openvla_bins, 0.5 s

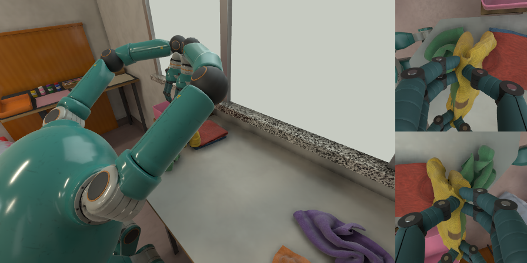R -55 -90 811, -14 88 45, -83 15 -54, 0, tips 0 -10 143, 12 5 146, -12 5 146. L -105 -136 892, -12 89 45, 82 -16 54, 0, tips 0 9 142, 12 -8 145, -12 -8 145. Base. Camera 598, -8 -83 -56

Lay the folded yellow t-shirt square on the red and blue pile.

125 139 133 125 125 132 0 128 128 128 128 128 128 128 128 128 126 140 133 124 126 132 0 128 128 128 128 128 128 128 128 128 128 128 128
